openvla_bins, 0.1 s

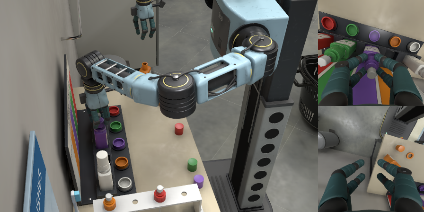R -60 -299 1541, 0 75 66, 44 59 -68, 28, tips 19 -22 131, 19 22 131, -19 22 131, -19 -22 131. L -197 47 1233, 0 75 66, 43 59 -68, 13, tips 19 15 131, 19 -15 132, -19 -16 131, -19 18 131. Base. Camera 1789, 0 -75 -66

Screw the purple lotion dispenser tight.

128 128 128 128 128 128 63 128 128 128 128 128 128 128 128 128 128 128 128 128 128 128 128 143 141 12 128 128 128 128 128 128 128 128 128 128 128 128 128 128 128
